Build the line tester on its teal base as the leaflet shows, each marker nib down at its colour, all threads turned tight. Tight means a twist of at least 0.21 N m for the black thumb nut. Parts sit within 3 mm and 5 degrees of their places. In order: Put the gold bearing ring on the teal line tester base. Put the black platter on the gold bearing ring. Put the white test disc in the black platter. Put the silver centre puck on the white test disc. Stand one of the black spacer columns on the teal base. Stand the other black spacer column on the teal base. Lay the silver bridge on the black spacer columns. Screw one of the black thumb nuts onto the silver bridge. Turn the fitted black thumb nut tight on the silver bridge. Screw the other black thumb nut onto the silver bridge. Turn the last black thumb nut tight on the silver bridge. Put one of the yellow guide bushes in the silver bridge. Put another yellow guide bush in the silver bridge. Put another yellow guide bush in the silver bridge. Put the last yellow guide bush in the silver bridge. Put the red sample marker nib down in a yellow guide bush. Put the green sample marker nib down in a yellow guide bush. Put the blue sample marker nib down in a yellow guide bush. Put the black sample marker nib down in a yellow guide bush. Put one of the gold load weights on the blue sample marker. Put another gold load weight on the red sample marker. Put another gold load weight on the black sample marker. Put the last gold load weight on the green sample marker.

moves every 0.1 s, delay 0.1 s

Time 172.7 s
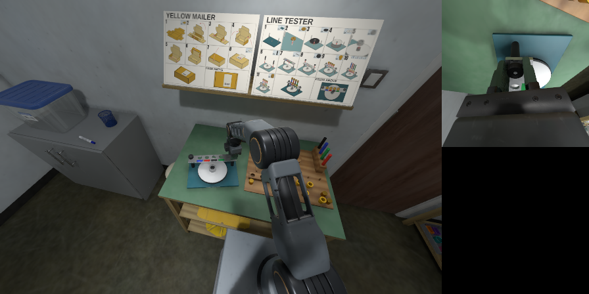C548 R517667386501600501519501402028e532572316

hold
hold
hold
R500501499500501500513
hold
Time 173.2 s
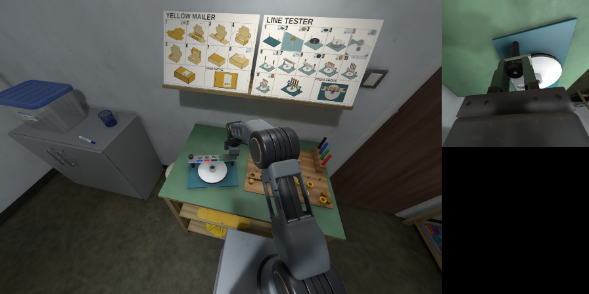C548 R517667386501600501500501400026e532572316

hold
hold
hold
R500501500
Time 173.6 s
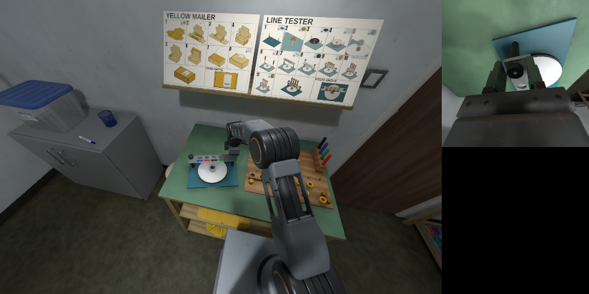C548 R517667385501600501499501400039e532571316

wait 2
R503497500501501500500
R509494500
R523494500500502500500
R537498500500503500505
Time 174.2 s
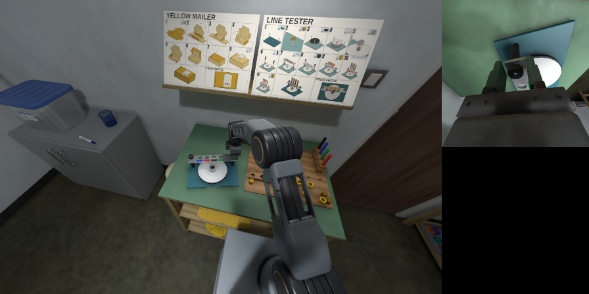C548 R520666385501600502498502400039e533570315

R548503499500503501500
R553506497500503501500
R555508494500504500500
R555509492499504499500
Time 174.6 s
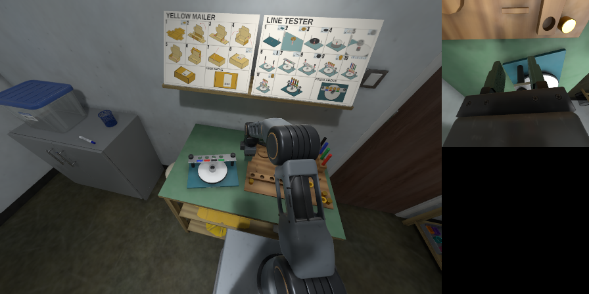C548 R540668384500600501493501400044e542568315

R554509489499504500500
R553509486500504500500
R552508483500504500500
R552508480500504500500
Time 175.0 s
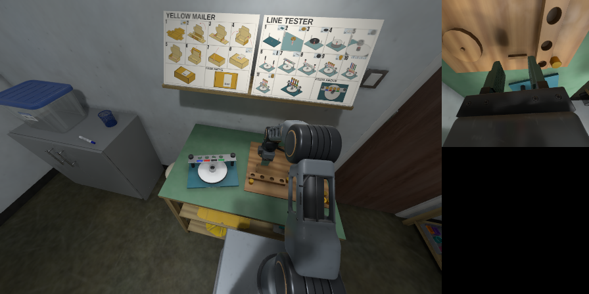C548 R563671379500600501488501401044e553568314

R551508478500504500500
R549509475500504499500
R547509472499504499500
R546509470499504500500
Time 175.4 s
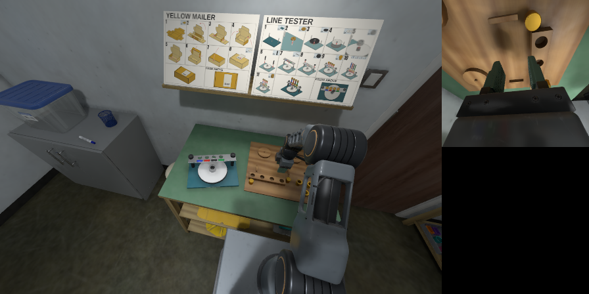C548 R584675369500600501482501402044e564566311

R544508469500504500500
R540507470500503500500
R529505477499502499500
R519503485
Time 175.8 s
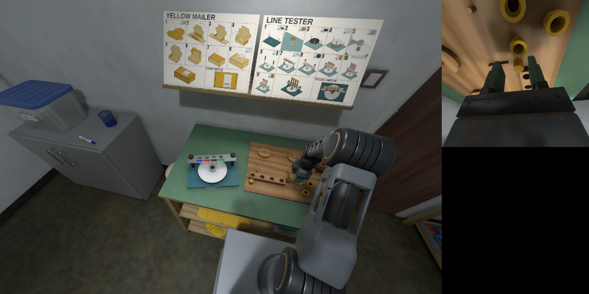C548 R601678357499600500477500403044e574566307

R508502493500501500500
hold
hold
hold
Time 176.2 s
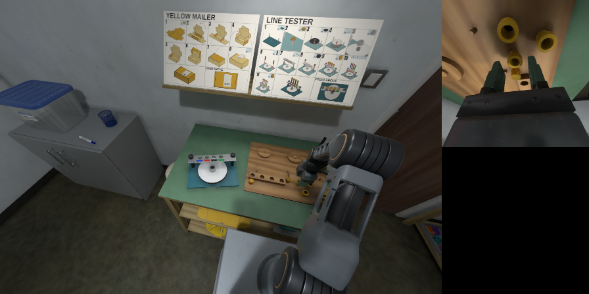C548 R605679354500600500476500403044e577566305

hold
hold
R500503500
R500507500
R500511500
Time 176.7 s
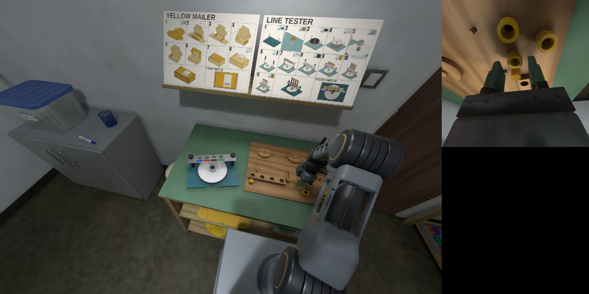C548 R605680354500600500476500403044e577566305

R500513500
R500511500
R500508500
hold
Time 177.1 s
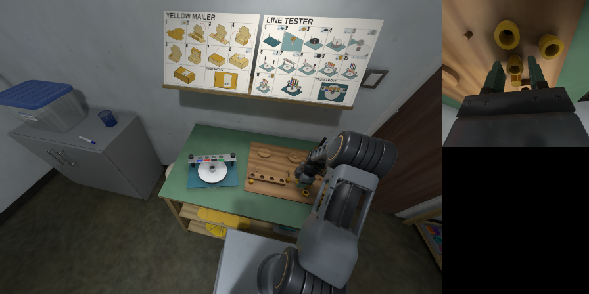C548 R605685354500600500476500403044e578569307

R500501501
R500500501500500500474
hold
hold
hold
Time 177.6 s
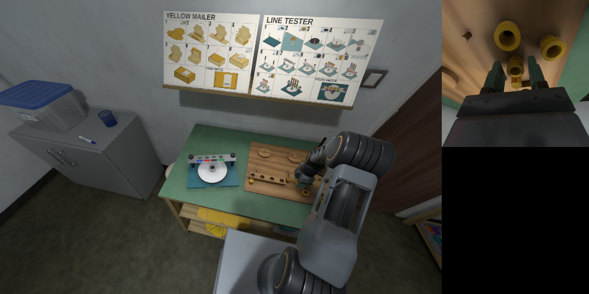C548 R605685354500600500476500403044e579570308

hold
hold
hold
hold
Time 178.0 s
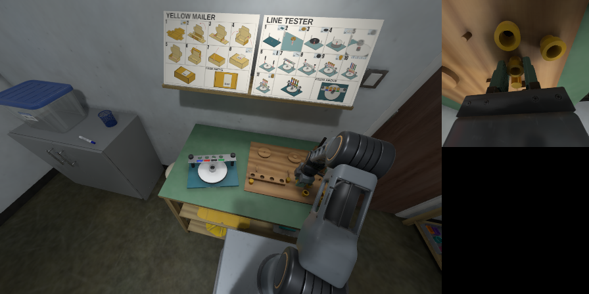C548 R605685354500600500476500403029e579570308

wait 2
R500493500
R499484500
R493474501
R484470503
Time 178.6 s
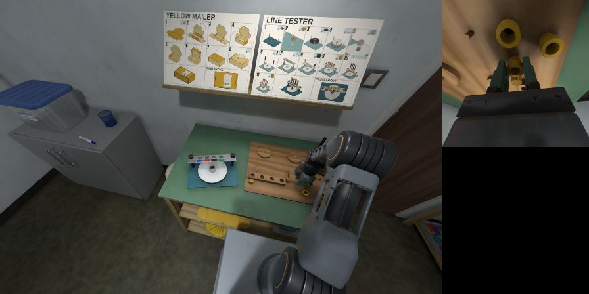C548 R605682354500600500476500403028e578568306

R470475506
R458484509
R450490511
R447492511
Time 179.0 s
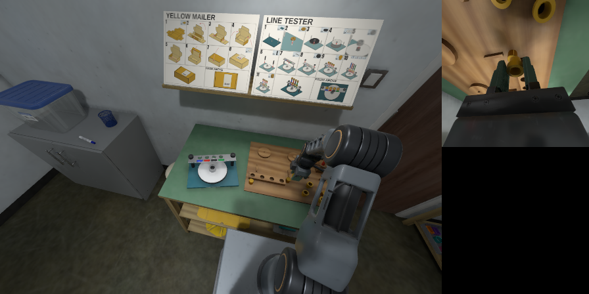C548 R593672357500600500476500403028e570560304

R447492511500500500500
R447493511
R447493512
R447493512
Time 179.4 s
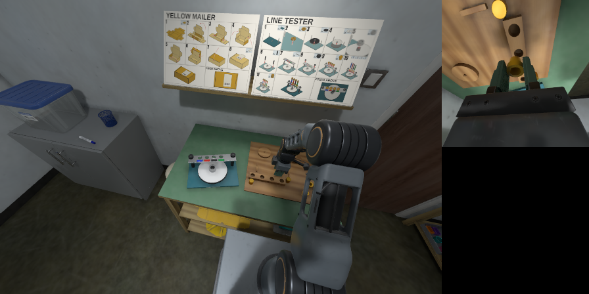C548 R571669361500600500476500403028e558557304

R448493512
R447493511
R447493511
R448493512
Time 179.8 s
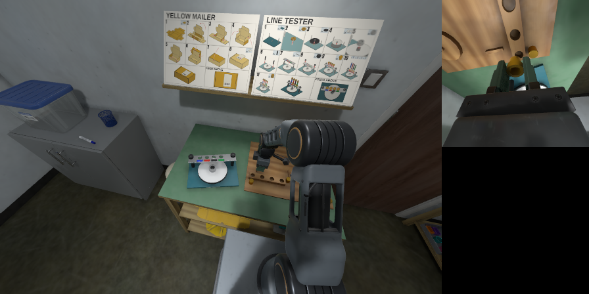C548 R548666366500600500476500403028e547557305

R448493511
R447493511
R447493511
R447493512
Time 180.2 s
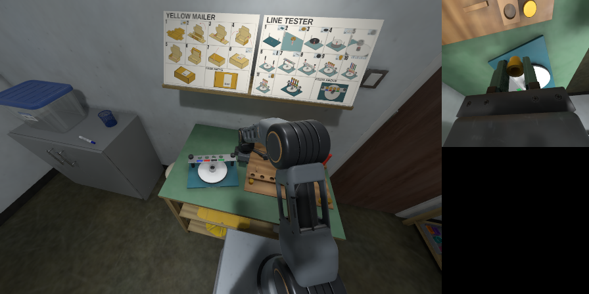C548 R526663371500600500476500403028e537559307

R447493512500500500500
R447493512
R448493512
R447493512
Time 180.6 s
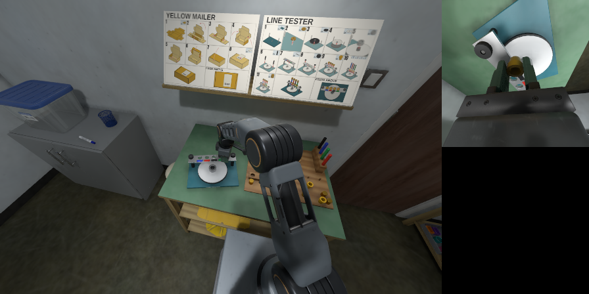C548 R503660376500600500476500403028e527565309

R447493511
R449494511
R456499509
R466505507
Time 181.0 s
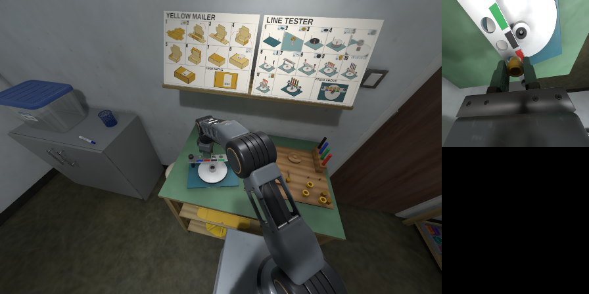C548 R481657381500600500476500403028e516574312

R480509505
R492510502
hold
R500502500
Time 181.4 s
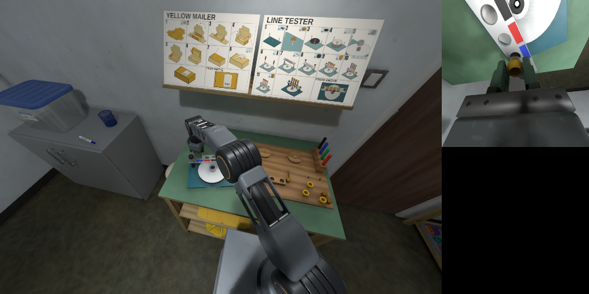C548 R472660383500600500476500403028e511583314

hold
hold
hold
R500502500
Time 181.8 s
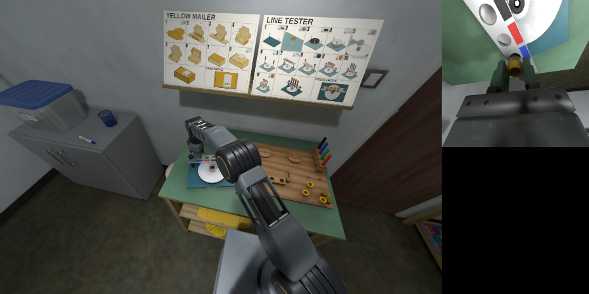C548 R471661383500600500476500403028e511583314

R500505500
R500507501
R500507500
R500506500
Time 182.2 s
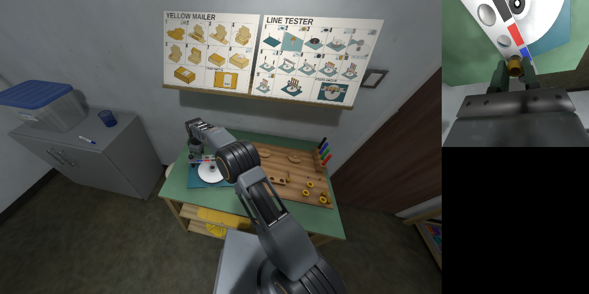C548 R471663383500600500476500403028e511584314

R500504500
hold
hold
hold
R500502500
